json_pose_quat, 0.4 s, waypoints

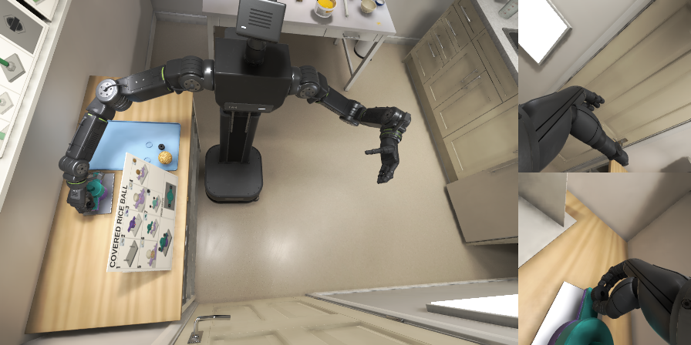R 445 -637 82, 0 -1 -100, 98 -19 0, 21, tips 12 23 104, 20 56 105, 6 55 105, -9 36 47, -18 35 43. L 449 369 523, 48 -88 -2, -86 -47 20, 81, tips 13 10 103, 18 -89 104, 3 -89 105, -11 -90 102, -24 -88 86. Base. Camera 730 -113 1161, -37 16 -92, 5 99 15
{"right": {"position": [0.445, -0.637, 0.082], "rotation": [0.003, 0.773, 0.635, -0.002], "gripper": 0.021, "thumb": [0.012, 0.023, 0.104], "index": [0.020, 0.056, 0.105], "middle": [0.006, 0.055, 0.105], "ring": [-0.009, 0.036, 0.047], "little": [-0.018, 0.035, 0.043]}, "left": {"position": [0.449, 0.369, 0.523], "rotation": [0.415, 0.647, -0.304, 0.562], "gripper": 0.081, "thumb": [0.013, 0.010, 0.103], "index": [0.018, -0.089, 0.104], "middle": [0.003, -0.089, 0.105], "ring": [-0.011, -0.090, 0.102], "little": [-0.024, -0.088, 0.086]}, "base": [0.000, 0.000, 0.000]}

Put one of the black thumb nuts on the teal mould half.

{"right": {"position": [0.445, -0.637, 0.080], "rotation": [0.002, 0.781, 0.624, 0.001], "gripper": 0.019, "thumb": [0.012, 0.021, 0.104], "index": [0.020, 0.057, 0.105], "middle": [0.006, 0.056, 0.105]}, "left": {"position": [0.449, 0.368, 0.523], "rotation": [0.415, 0.647, -0.305, 0.562]}}
